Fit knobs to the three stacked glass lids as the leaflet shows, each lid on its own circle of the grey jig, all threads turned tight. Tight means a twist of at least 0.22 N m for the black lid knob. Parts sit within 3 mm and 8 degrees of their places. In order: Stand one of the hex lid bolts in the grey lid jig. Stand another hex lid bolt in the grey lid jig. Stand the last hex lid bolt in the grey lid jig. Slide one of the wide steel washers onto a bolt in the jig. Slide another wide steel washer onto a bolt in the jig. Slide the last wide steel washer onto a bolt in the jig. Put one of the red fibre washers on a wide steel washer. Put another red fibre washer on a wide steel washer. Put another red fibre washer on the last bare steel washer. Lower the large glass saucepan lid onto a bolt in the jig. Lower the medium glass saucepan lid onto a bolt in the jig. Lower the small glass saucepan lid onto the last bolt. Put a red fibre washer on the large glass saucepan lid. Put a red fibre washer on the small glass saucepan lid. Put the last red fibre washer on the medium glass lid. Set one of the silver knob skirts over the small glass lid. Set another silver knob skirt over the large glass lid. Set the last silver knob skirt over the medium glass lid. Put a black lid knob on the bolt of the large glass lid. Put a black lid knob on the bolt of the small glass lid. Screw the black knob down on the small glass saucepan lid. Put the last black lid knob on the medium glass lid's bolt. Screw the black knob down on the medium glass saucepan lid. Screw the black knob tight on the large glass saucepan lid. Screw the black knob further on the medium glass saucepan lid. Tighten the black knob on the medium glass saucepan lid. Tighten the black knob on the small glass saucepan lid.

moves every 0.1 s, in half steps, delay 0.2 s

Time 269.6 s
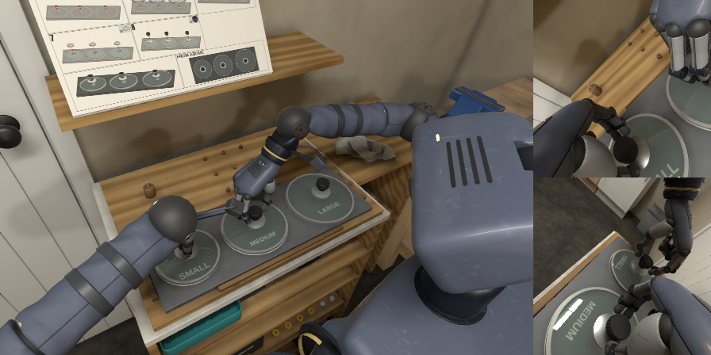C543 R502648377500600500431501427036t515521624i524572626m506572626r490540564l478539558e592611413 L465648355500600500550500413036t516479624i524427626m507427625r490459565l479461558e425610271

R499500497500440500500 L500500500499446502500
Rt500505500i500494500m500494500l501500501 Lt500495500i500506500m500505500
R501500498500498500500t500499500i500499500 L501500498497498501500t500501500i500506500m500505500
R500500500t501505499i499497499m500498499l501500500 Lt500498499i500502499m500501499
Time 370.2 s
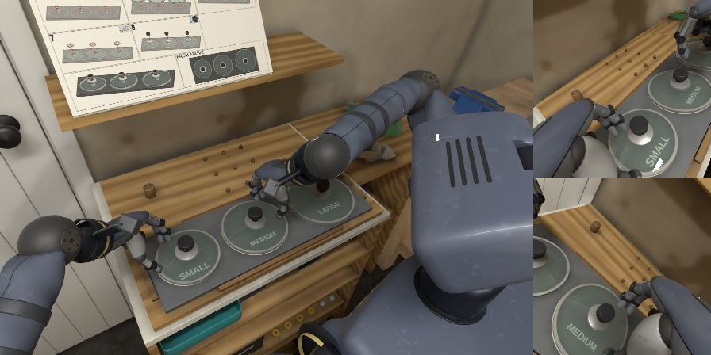C543 R515633373499600500434499575052t515513624i523580625m506580625r490540566l478539560e593586409 L458636339532595501503500400051t515486625i524420625m506420625r490460566l479461559e432610238

R620484545500484500500e672534491 L527456453495492540500
R618484544500484500500e676544473 L519470467496494529500
R618484544499484497500e672550452 L510484483
R617484543499486497500e664552431 L504496495498500504500
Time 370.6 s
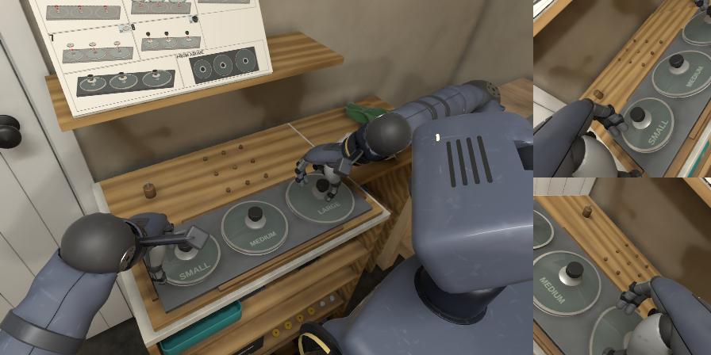C543 R541630382499600500426499567052t515513624i523580625m506580625r490540566l478539560e629593407 L463627329502600501510501401052t515486625i524420625m507419625r490460566l479461559e433608236

R611486541501486498500
R601486538500488500500
R580490531500490500500 L500500500
R557492523501492498500
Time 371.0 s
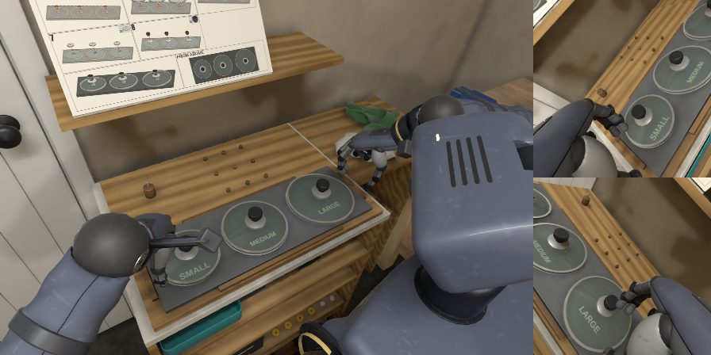C543 R562627390500600500420500560052t515513624i523580625m506580625r490540566l478539560e655601395 L463626328500600501510501401052t515486625i524420625m507419625r490460566l479461559e433608236

R528496510
R509500504
hold
hold
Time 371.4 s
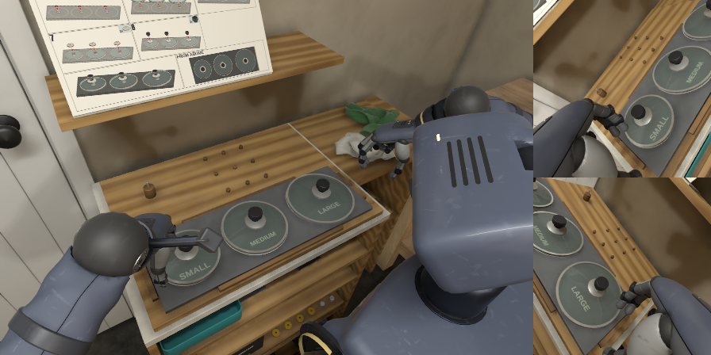C543 R573626393500600500417500556052t515513624i523580625m506580625r490540566l478539560e668608382 L463626328500600500510500401052t515486625i524420625m507419625r490460566l479461559e433608237

hold
hold
hold
hold
